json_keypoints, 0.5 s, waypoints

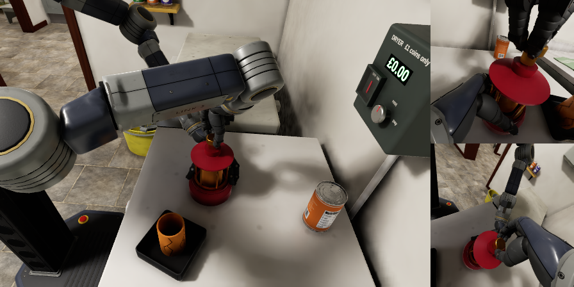R 557 -43 185, 0 -1 -100, -39 92 -1, 22, tips 14 28 124, 24 66 125, 6 65 125, -10 40 60, -21 40 54. L 558 -38 39, -4 -77 -64, -100 4 1, 96, tips 16 13 123, 21 -101 125, 5 -107 125, -12 -105 122, -28 -97 106. Base. Camera 565 -486 556, -1 75 -66, 100 5 5
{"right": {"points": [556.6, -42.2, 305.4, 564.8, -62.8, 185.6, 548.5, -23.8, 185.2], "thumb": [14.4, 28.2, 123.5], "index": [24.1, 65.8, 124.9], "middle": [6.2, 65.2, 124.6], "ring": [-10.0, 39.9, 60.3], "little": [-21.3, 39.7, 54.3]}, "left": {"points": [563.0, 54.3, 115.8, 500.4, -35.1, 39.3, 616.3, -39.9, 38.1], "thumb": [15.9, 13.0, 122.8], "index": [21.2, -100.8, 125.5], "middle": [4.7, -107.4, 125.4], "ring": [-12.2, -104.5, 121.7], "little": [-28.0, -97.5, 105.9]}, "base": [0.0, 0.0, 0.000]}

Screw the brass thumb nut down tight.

{"right": {"points": [556.3, -43.2, 304.8, 548.0, -55.1, 184.8, 563.8, -31.9, 184.8], "thumb": [16.8, 43.3, 119.2], "index": [22.7, 58.5, 122.6], "middle": [6.0, 57.6, 121.7], "ring": [-9.9, 41.2, 57.1], "little": [-21.4, 41.1, 51.8]}, "left": {"points": [561.6, 53.5, 113.7, 503.6, -35.7, 36.3, 611.3, -40.3, 36.1], "thumb": [8.9, -8.5, 126.9], "index": [20.8, -89.8, 127.8], "middle": [5.0, -94.7, 126.6], "ring": [-11.5, -99.9, 122.6]}, "base": [-0.4, -0.2, 0.000]}
